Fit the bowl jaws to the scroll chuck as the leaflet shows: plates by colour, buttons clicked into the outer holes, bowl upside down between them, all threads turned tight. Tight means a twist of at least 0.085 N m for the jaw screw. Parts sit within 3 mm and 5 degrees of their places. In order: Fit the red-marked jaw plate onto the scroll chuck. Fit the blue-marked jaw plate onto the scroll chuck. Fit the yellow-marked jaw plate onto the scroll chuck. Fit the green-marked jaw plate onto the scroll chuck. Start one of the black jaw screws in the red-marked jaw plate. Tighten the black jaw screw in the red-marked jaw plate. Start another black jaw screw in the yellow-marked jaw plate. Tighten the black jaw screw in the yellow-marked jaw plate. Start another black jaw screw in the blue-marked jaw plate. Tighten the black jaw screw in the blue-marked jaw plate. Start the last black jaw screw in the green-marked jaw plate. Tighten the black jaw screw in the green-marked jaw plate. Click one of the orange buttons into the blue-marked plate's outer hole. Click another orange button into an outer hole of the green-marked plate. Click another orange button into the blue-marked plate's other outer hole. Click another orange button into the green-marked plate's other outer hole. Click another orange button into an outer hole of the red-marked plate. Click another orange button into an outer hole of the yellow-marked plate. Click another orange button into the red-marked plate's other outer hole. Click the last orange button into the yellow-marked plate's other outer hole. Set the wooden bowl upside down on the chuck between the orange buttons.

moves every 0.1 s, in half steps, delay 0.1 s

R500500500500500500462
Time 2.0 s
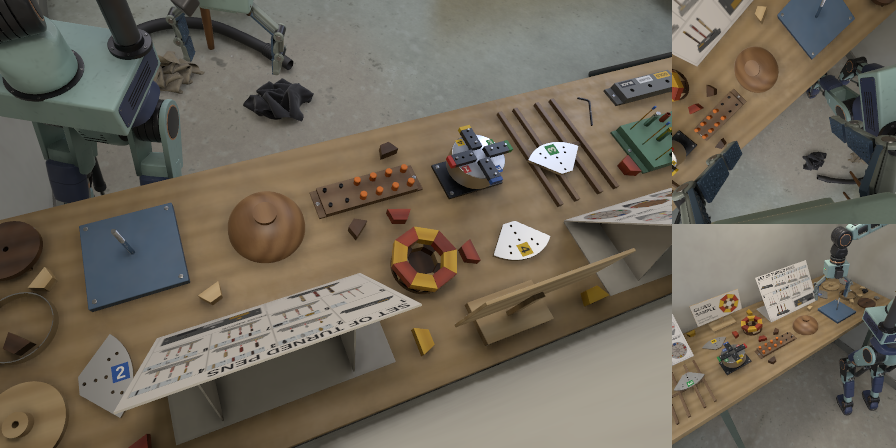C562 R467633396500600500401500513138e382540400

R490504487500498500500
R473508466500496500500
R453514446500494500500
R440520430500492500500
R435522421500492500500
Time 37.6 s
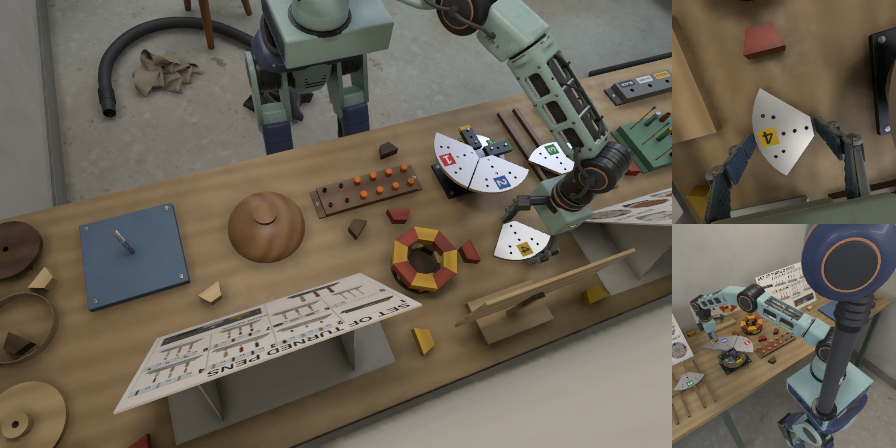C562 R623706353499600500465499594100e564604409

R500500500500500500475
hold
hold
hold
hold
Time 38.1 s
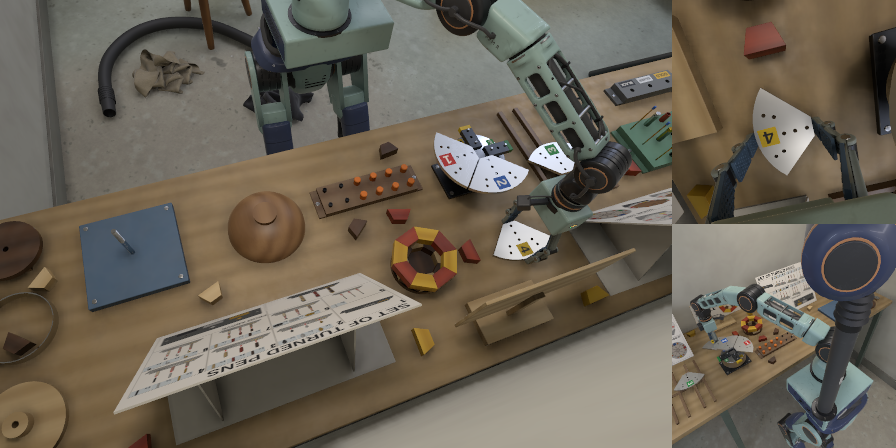C562 R623705353500600500465500594091e564604409

hold
hold
hold
R500472500
R500440500
R499408498e483454506
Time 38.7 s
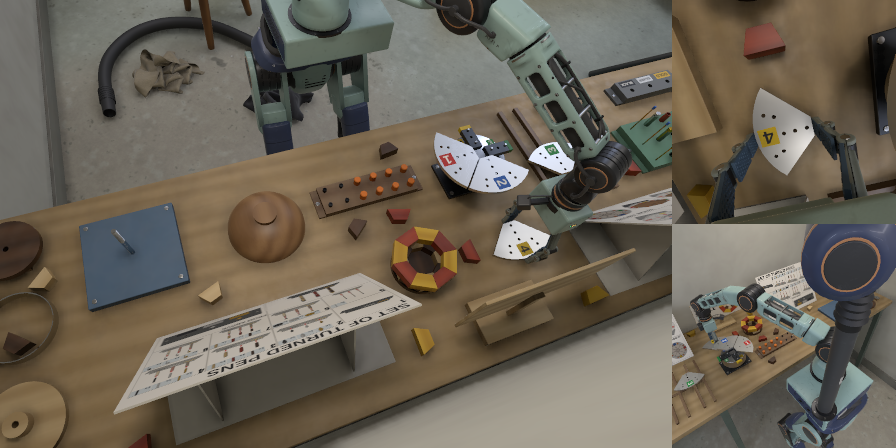C562 R623704353500600500465499594091e564603410

R500394500
R498386501500496500500
R495396509500486500500
R485430531500452500500
R472472554502418499500
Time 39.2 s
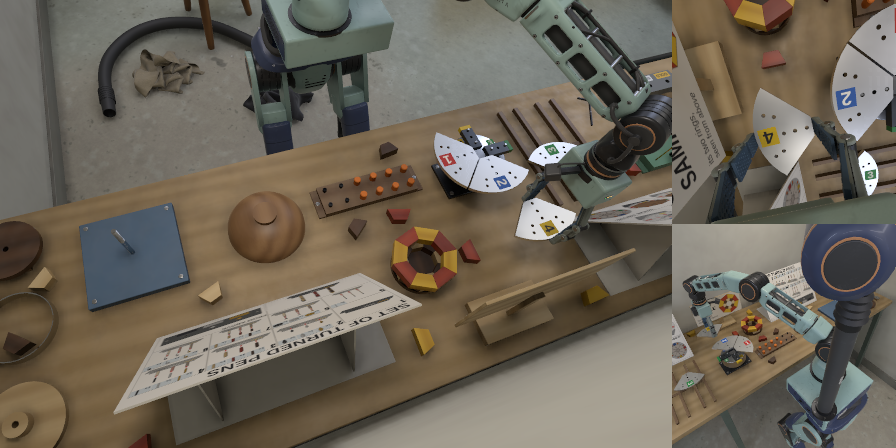C562 R623677354500600500460500592091e560589413

R468494565502402499500
R465496568501396502500
R466498566501398502500
R467498568503398501500e451454509
R466498566503400501500
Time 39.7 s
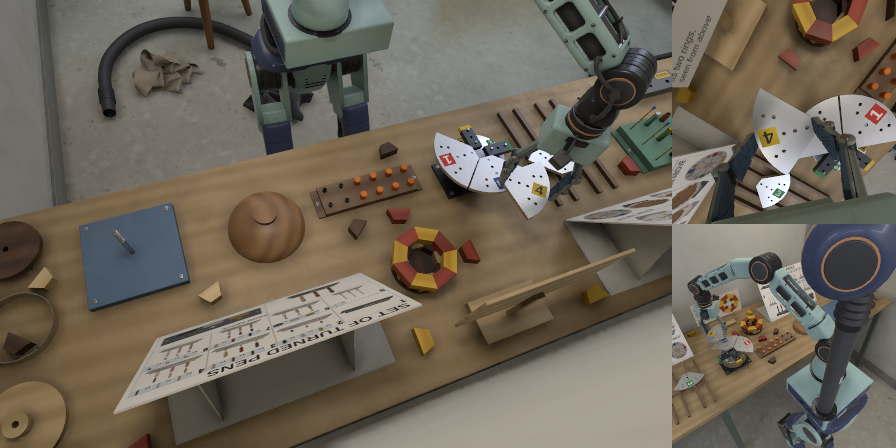C562 R614673370500600499404500527091e548570419

R466498566503398501500
R467498568503398501500
R467498568503398501500
R467498568500396500500
R466498566500398500500
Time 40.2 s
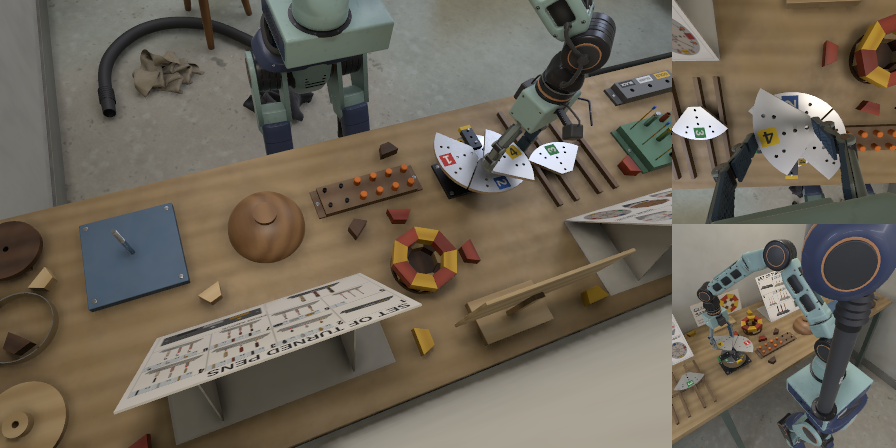C562 R605673388500600500423500437091e536560422

R466498566503400501500e459482505
R466498566503398501500e460484503
R467498563501404502500e466484507
R473500556501416502500
R481512537503442501500
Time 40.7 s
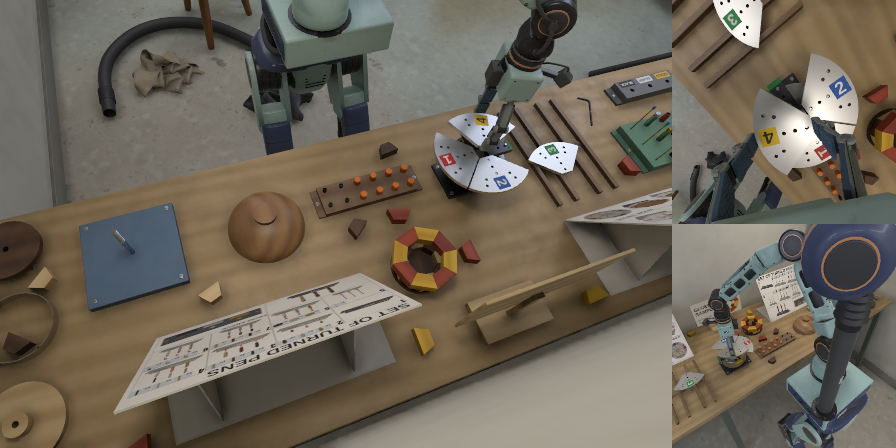C562 R596673406501600499506499400091e525553426

R489520520503468501500
R496514506500488500500
R499504503500496500500
hold
hold
